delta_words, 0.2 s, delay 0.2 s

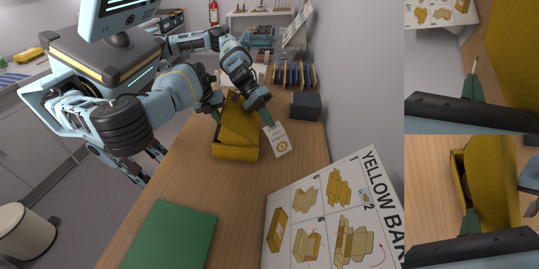R 25 443 574, 36 93 5, 91 -35 -22, 0. L 201 423 503, 40 56 -72, -28 83 49, 0. Base. Camera 533, -6 67 74, 100 9 0

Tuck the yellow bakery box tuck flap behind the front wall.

R right 7 down 1 near 3 tipnear 1 tipright 2 L left 1 down 2 tipaway 0 B500500500
